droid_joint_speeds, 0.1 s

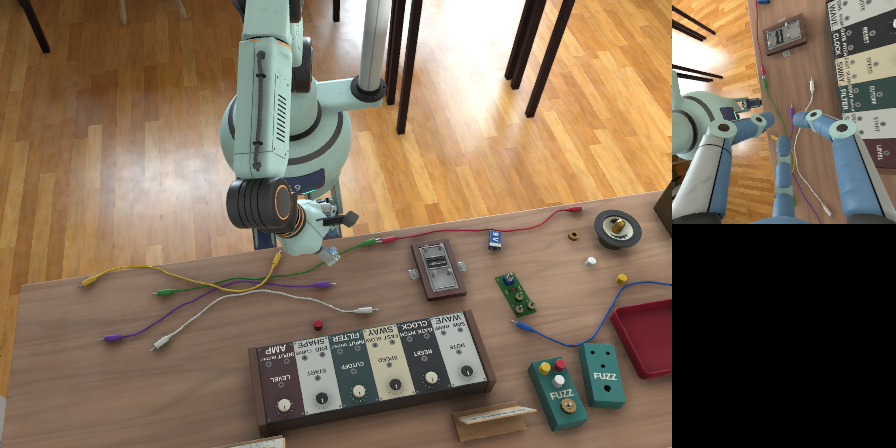R joints 11 19 92 23 83 24, 418 10 270, -27 42 -87, 67 -57 -48, 26, tips 0 -21 147, 18 10 146, -18 10 146. Torso joints 263. Base. Camera 1058 -99 1199, -58 12 -80, 18 98 1

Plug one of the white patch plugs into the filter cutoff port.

[0.23, -0.02, 0.32, 0.47, -0.27, 0.51, 0.82, 0.000, 0.000, 0.000, 0.000, 0.000, 0.000, 0.000, 0.000, 0.000, 0.000, 0.000, 0.000, 0.00]
